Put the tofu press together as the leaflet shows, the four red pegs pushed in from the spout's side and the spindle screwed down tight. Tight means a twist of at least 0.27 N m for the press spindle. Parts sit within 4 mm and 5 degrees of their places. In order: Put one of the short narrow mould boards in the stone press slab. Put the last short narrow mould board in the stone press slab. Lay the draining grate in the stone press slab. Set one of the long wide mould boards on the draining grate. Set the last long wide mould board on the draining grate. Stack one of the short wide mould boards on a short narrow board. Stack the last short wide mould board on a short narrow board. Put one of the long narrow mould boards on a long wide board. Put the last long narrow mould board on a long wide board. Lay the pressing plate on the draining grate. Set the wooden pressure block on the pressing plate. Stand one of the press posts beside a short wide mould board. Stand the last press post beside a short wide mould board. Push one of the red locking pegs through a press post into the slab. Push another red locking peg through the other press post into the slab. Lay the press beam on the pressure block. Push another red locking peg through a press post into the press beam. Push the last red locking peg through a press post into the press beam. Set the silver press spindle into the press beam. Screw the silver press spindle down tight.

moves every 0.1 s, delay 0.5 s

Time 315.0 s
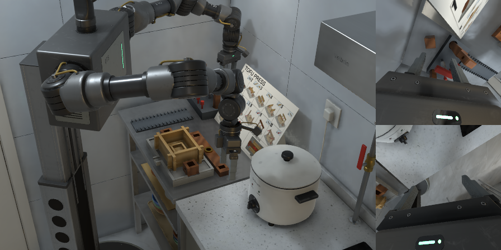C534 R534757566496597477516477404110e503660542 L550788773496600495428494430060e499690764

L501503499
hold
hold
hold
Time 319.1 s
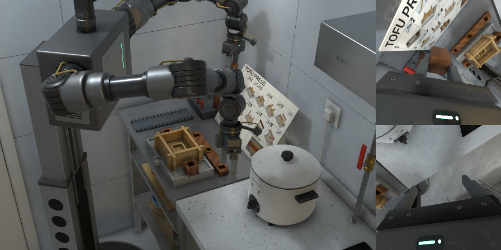C534 R535757566496597477516478404110e503659542 L549756732494598483439483423039e498673764

L471529448500508498500e519516485
L466533454502509497500e521518481
L463535459504510496500e524517475
L457535464506512496500e527517469
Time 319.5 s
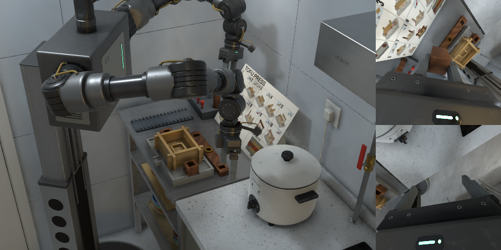C534 R535757566496597477516477404110e503660542 L544753707491597477435476428039e503670760

L454533468507512495500e529518462
L450532472508512495500e532520452
L450532476508512496500e532523443
L452536481507511496500
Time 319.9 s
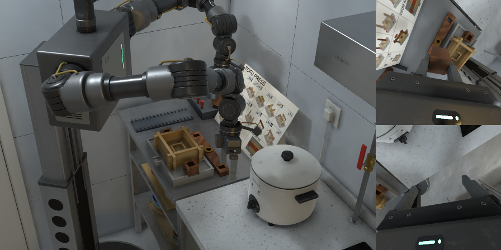C534 R535757566496597477516477404110e503660542 L531765687492598479426480436039e510675753

L456540486506510497500
L466538492504507498500
L475536496502504499500
L485528500501502499500
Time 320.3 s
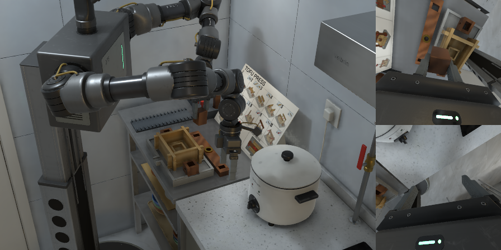C534 R535757566496597477516477404110e503660542 L512778674496600491415492448039e522683737

L491519501
L496510501
hold
hold
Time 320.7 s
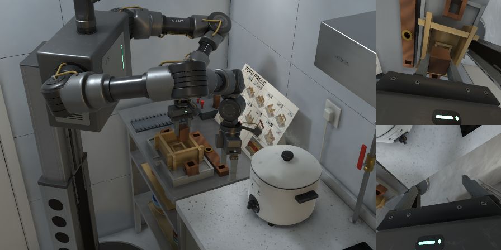C534 R535757566496597477516478404110e503660542 L496794669499600499409499458039e531698715

hold
hold
hold
L501500500
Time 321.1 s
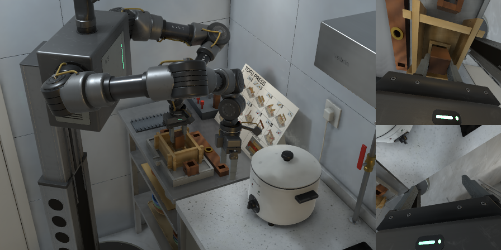C534 R535757566496597477516477404110e503660542 L493802669500600500409500459039e529708712

L501501499501500501500
L501502499502500501500
L501504499
L500505500
L500505501
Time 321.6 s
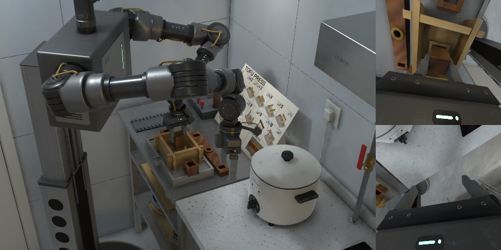C534 R535757566496597477516478404110e503660542 L493802669500600500409500459039e529708712

L500505501
L499506500
L500507500
L501499500
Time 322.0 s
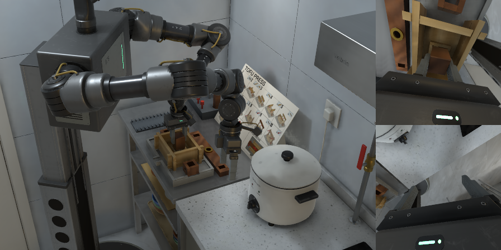C534 R535757566496597477516478404110e503660542 L494803668499600501409500459039e530708711

hold
hold
hold
hold
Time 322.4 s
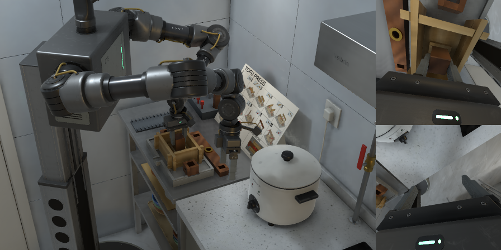C534 R534757566496597477516477404110e503660542 L493805669500600501409500459039e529710711

hold
L499500499
L499500499499500499500
L499500499498499498500
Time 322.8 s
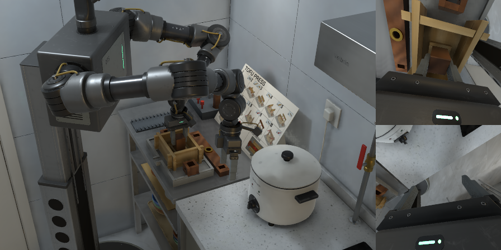C534 R535757566496597477516478404110e503660542 L494804669499600501409500459039e529709712

L500500500
hold
L501500501
L500500501
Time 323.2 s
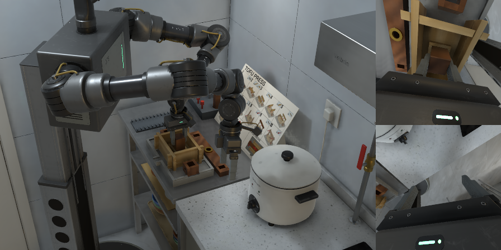C534 R535757566496597477516478404110e503660542 L494804669499600501409500459039e529709711

L499500501
hold
L498500500
L499500499
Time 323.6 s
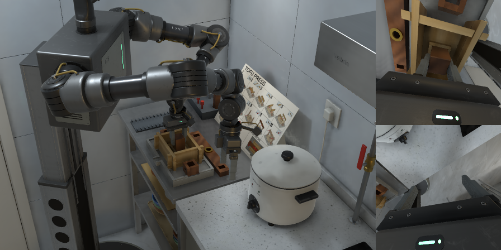C534 R534757566496597477516477404110e503660542 L493804669501600500409501459039e529710712

hold
L501501498
L500501499
L500502501
L500503501
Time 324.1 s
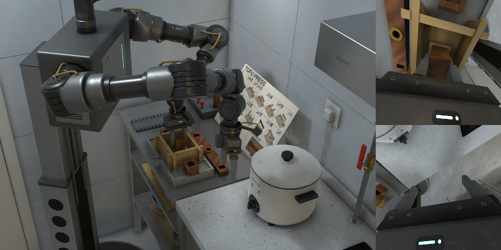C534 R535757566496597477516478404110e503660542 L493804669501600499409501459039e529710713

L500505501
L500506500
L500505500
hold
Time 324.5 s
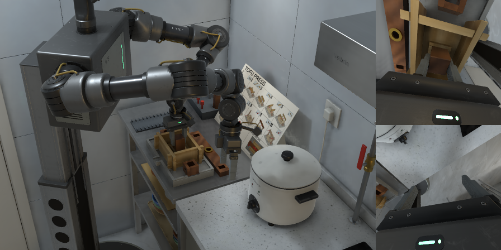C534 R535757566496597477516478404110e503660542 L493805668501600500409501459039e529711712

hold
R499491498 L500500500500500500513
R499481495499501499500e494480500 L499499500
R498470486498502497500e489468496 L499492500
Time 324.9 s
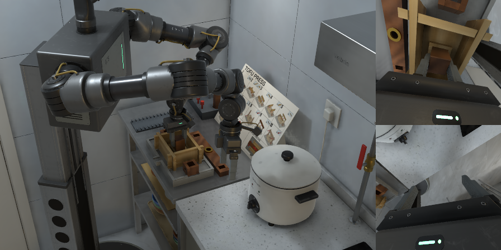C534 R535757566496597477516478404110e503660542 L493807669501600500409501459039e528712713

R496463475496504496500e484466487 L499484500500501500500
R493459460496505495500e479468475 L499475499500502500500
R492460449495505495500e475470467 L499469496499504501500
R492466449496505495500e475475468 L498467487497509502500
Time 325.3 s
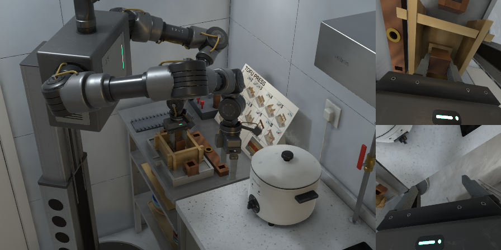C534 R534756566496597477516478404110e503659541 L493807669501600500409501459039e528713713

R493473455496504496500e476476476 L496470478496514502500
R494481469e481479488 L495482470495516502500
R497487480e487485494 L495492466495514502500
R499493491 L496498470497509501500
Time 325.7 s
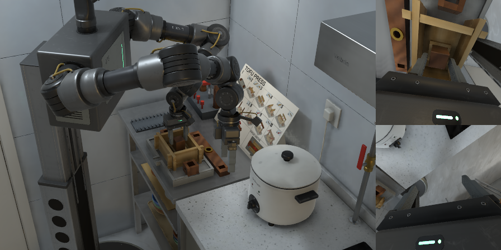C534 R533741556500596472510472404110e496646536 L493801669501600499408500460052e529708712

L497500479498505501500
L498500489
L499500496500500500500
hold
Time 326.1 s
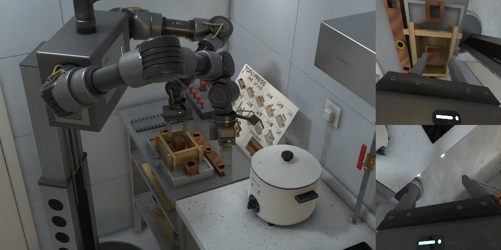C534 R530730538504595468504468405110e486636525 L492790661498600494403497476052e532699707

L500500501
hold
B500500504
B500500515
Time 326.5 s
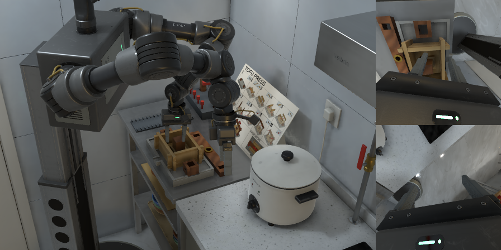C534 R530728535504594467504467406110e485634525 L491789651496599491401494485052e533700699

B500500531
L500500502 B500500546
R501499504 B500500557
R501499504 L500500503 B500500565
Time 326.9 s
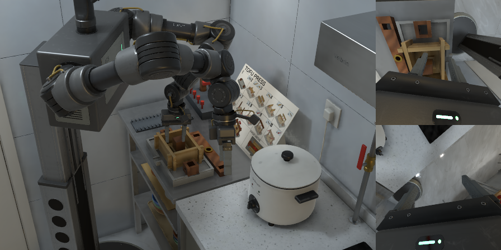C534 R530728536504594467504467406110e485634525 L491789651496600491401495485052e533700698

B500500569
L499500500 B500500568
B500500563
B500500555
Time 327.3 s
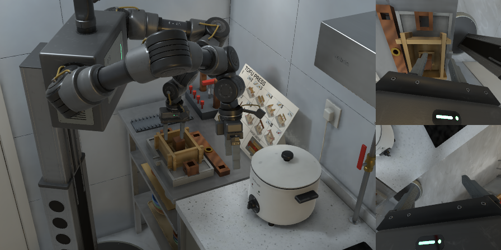C534 R537728545507595468512467406110e493634531 L488789657497600491403495477052e527700708

B500500543
B500500528
R500500498 B500500512
R500500496 L501500498
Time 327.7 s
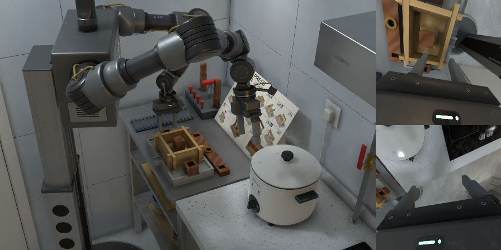C534 R552728574513594470531467411110e512634551 L481789674499600490410495458052e509700730

hold
hold
hold
hold
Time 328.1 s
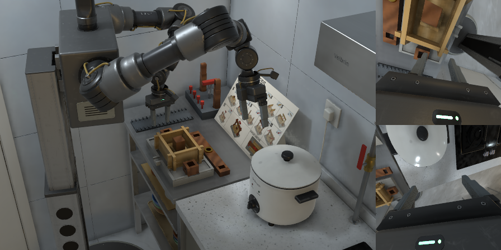C534 R558728594517594471542467416110e521634565 L474790683500600490416495446052e495700743

L501493503500500500494
L503486506501500500500
L507480516502501501500
L511478528503501501500
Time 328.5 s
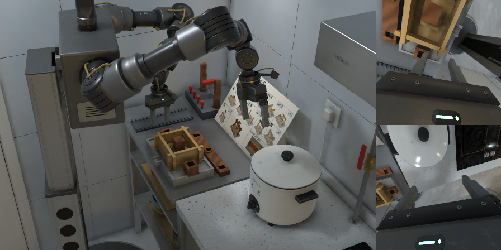C534 R558728593517594472543467416110e521634565 L474790682500600491416495445052e494700743

L517479542505502502500
L520482553507502503500
L523486558509503503500
L524489560510503503500e479470524
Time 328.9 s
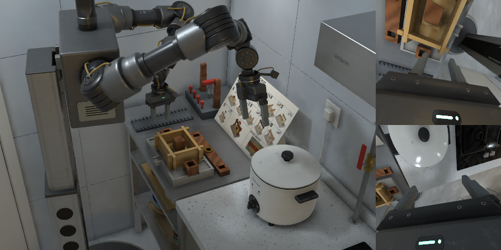C534 R558728594517594472543467416110e521634565 L475787684500600491416495445046e494697744

L524491559510503504500e484469515
L524492558510503504500e485478514
L525493560510503504500e487487511
L525495562510503504500e491490507
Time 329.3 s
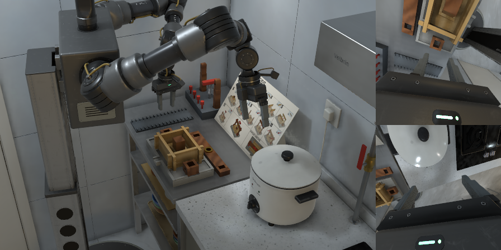C534 R558728593517594472543467416110e521634565 L481778700497600498415496447046e487686756

L525496562510503503500
L525496562510503503500
L525497561510503504500
L525497560510503504500
